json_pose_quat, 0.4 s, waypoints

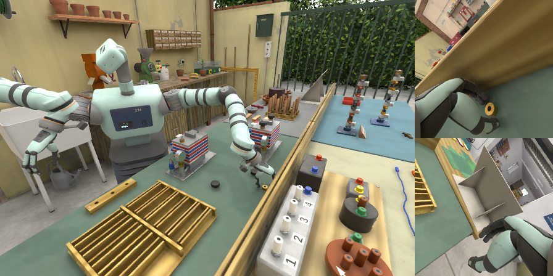R 495 -262 206, -6 -14 -99, 77 -64 5, 38, tips 12 14 104, 20 64 105, 5 65 105. L 638 463 16, 0 0 -100, -42 -91 -1, 36, tips 13 -15 104, 20 -63 106, 5 -63 105. Base. Camera 1145 48 537, -85 30 -44, 34 94 -3
{"right": {"position": [0.495, -0.262, 0.206], "rotation": [0.051, 0.903, 0.423, -0.054], "gripper": 0.038, "thumb": [0.012, 0.014, 0.104], "index": [0.020, 0.064, 0.105], "middle": [0.005, 0.065, 0.105]}, "left": {"position": [0.638, 0.463, 0.016], "rotation": [0.002, -0.977, 0.215, -0.002], "gripper": 0.036, "thumb": [0.013, -0.015, 0.104], "index": [0.020, -0.063, 0.106], "middle": [0.005, -0.063, 0.105]}, "base": [0.000, 0.000, 0.000]}

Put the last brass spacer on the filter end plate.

{"right": {"rotation": [0.048, 0.904, 0.422, -0.055], "gripper": 0.037, "index": [0.020, 0.065, 0.105], "middle": [0.005, 0.064, 0.105]}, "left": {"position": [0.639, 0.463, 0.014], "rotation": [0.000, -0.976, 0.219, 0.001], "gripper": 0.027, "thumb": [0.013, -0.020, 0.104], "index": [0.020, -0.058, 0.105], "middle": [0.005, -0.058, 0.105]}}
